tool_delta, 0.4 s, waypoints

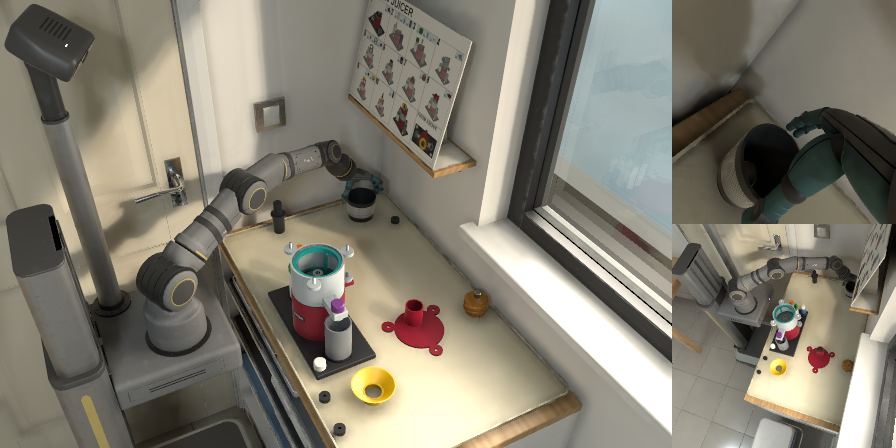R 68 1103 1522, 4 100 2, 90 -4 44, 81, tips 13 -15 101, 18 93 101, 3 95 102. Base. Camera 1177, 0 62 78, 100 0 0

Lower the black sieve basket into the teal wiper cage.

R501500502500500500497t500510504i500490504m500489503 B500500500
